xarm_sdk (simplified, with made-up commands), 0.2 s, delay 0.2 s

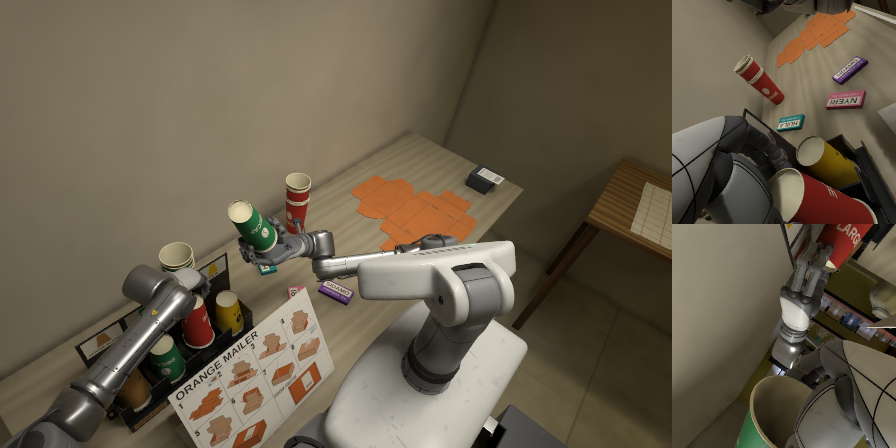R 563 -135 451, 14 44 89, 12 88 -46, 66, tips 12 11 134, 25 92 135, 7 93 135, -11 88 131. L 636 26 236, 10 1 -99, -29 96 -2, 49, tips 13 -18 134, 26 -84 135, 6 -84 135, -11 -46 61. Base. Camera 22 317 1164, 42 -60 -69, -74 -66 12
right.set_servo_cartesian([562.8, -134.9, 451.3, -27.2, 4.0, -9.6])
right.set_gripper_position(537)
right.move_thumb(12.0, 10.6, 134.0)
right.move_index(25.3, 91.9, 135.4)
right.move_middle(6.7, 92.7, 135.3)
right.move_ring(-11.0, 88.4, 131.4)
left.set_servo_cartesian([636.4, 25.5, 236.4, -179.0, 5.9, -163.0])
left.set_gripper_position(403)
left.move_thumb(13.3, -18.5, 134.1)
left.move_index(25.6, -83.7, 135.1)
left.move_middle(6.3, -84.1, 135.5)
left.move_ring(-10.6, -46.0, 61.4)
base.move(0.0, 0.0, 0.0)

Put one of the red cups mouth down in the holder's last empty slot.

right.set_servo_cartesian([562.5, -134.6, 451.5, -27.2, 3.9, -9.6])
right.set_gripper_position(414)
right.move_thumb(9.0, 17.0, 133.0)
right.move_index(25.1, 90.2, 135.4)
right.move_middle(6.8, 89.8, 135.0)
right.move_ring(-10.9, 87.8, 131.3)
left.set_servo_cartesian([637.1, 25.6, 181.8, -179.2, 6.4, -163.0])
left.set_gripper_position(281)
left.move_thumb(10.3, -26.5, 133.1)
left.move_index(25.5, -82.2, 134.7)
left.move_middle(7.3, -79.1, 134.5)
left.move_ring(-10.5, -45.6, 61.8)
